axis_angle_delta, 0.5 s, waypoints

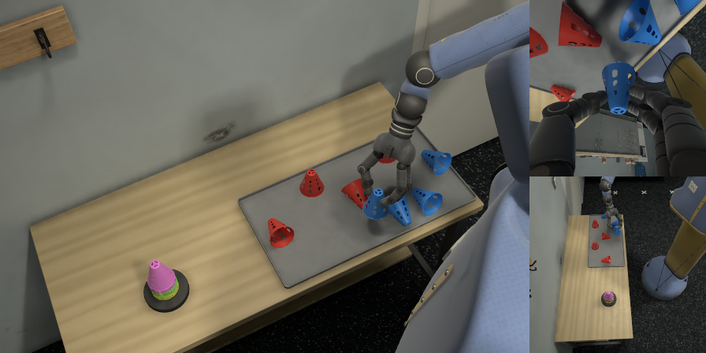R 457 -421 156, -1 52 -85, -100 0 1, 32, tips 0 -28 176, 15 28 178, -15 25 178. Base. Camera 56 487 1570, 39 -45 -80, -82 -57 -8

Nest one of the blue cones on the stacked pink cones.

position: 4.3 5.5 2.3; rotation: 0.80 0.54 0.25 0.1; gripper: 1.7; thumb: 0.0 0.7 -0.2; index: 0.0 -0.6 -0.1; middle: 0.0 -0.4 -0.1
base: 0.0 0.0 0.0
